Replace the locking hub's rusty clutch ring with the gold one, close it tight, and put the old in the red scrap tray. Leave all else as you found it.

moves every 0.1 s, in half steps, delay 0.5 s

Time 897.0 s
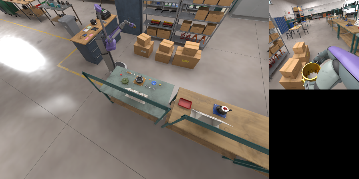C561 R468786823549567556575500434047t515515622i523576623m506577624r493529565l484531557e401768802

B569520441
B569520441
B566520444
B565520445
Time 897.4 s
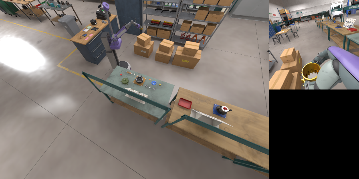C561 R507786802559567546562500422046t515515622i523576623m506577624r493529565l484531557e437768793

B564520446
B562519447
B559518449
B557518451
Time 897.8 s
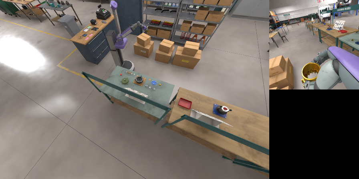C561 R540786775566567535547500412047t515515622i523576623m506577624r493529565l484531557e470768779

B555517454
B552517456
B548515459
B545514461
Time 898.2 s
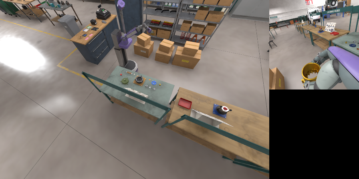C561 R563786749570567525534500406046t515515622i523576623m506577624r493529565l484531557e497768760

B543514463
B539513466
B536512470
B532511473
